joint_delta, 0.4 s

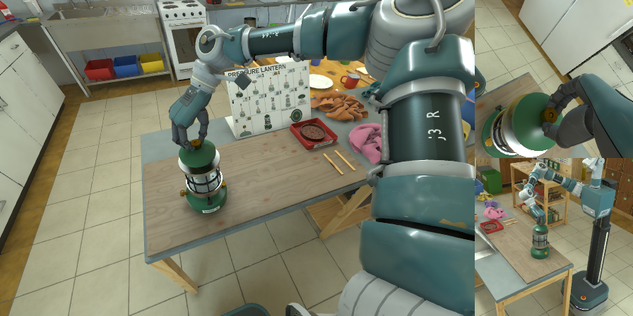R joints 122 33 -126 88 -24 66 97, 507 -50 281, 1 0 -100, -39 92 0, 16, tips 15 31 124, 23 64 125, 7 62 124, -10 43 56, -22 42 51. Torso joints 702. Base. Head -20 48. Camera 128 -30 622, 63 -23 -74, -34 -94 0

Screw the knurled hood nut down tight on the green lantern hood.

R543568487622391312804485t503511497i499493498m500496499r500499500l501500500 B500500500
